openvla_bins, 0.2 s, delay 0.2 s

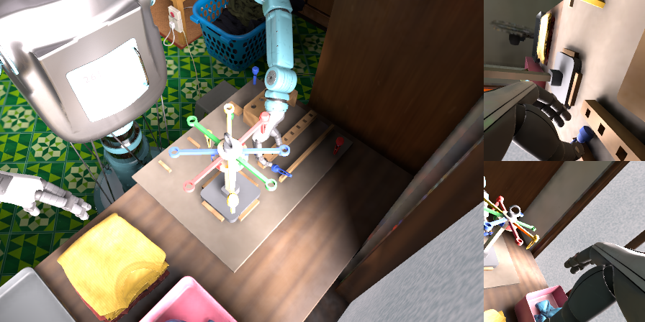R -338 90 688, 32 53 78, 94 -7 -33, 96, tips 15 -12 123, 21 106 124, 4 106 125. L 92 -14 1098, 36 80 48, 74 -56 37, 37, tips 15 -21 124, 21 -73 125, 4 -73 125. Base. Camera 991, 2 -53 -85

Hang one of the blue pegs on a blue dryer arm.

128 128 128 128 128 128 255 128 128 128 128 128 128 128 128 128 129 129 129 129 129 128 98 128 128 128 128 128 128 128 128 128 128 128 128
